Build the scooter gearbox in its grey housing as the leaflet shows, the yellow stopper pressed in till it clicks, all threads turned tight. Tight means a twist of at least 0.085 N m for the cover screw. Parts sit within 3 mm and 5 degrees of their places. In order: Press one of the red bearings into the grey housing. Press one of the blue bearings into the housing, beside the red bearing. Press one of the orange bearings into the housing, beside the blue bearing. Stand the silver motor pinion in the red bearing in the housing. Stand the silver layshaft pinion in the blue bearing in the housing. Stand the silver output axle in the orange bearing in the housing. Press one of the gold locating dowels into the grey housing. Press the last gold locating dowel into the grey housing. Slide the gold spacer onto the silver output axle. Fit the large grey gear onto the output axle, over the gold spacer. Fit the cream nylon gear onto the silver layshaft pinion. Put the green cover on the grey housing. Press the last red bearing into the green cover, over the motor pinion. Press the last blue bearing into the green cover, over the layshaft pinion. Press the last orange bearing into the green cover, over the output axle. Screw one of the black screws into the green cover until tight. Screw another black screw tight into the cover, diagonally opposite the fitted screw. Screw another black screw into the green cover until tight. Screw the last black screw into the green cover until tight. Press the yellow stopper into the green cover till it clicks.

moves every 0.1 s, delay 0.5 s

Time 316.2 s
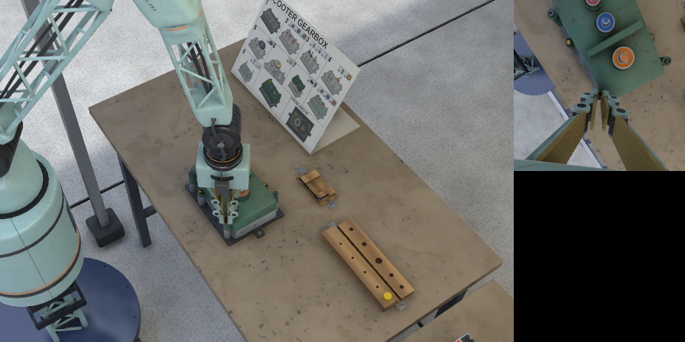C553 R479858488499600499599501487007e444661489

R500504500500542501500
R500504500500535500500
R500504500500519500500
hold
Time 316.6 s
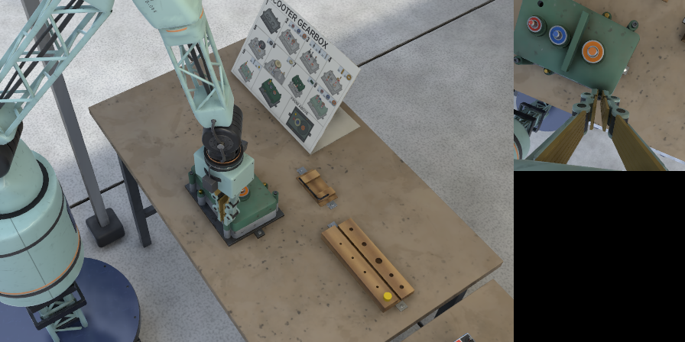C553 R479858487499600500572501430007e444661489

hold
R500504500500500500510
R500504500500500500500
hold
